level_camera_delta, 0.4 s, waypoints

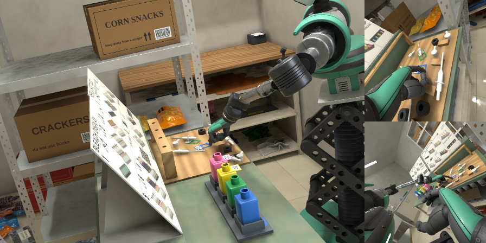R 344 524 1707, 28 1 -96, -96 1 -28, 51, tips 15 14 124, 24 80 126, 6 80 125, -10 40 66, -21 39 60. L 40 689 1533, -1 100 0, 84 1 -54, 0, tips 33 -78 94, 29 -110 121, 5 -40 64, -10 -38 58, -22 -38 54. Base. Camera 707, -6 34 94, 99 17 0

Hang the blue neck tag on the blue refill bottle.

R500500500500500500499t500500500i500500500m499499500r500500500l500500500 L502473500500500500500t500500500i500501500m500500500r500500500l500500500
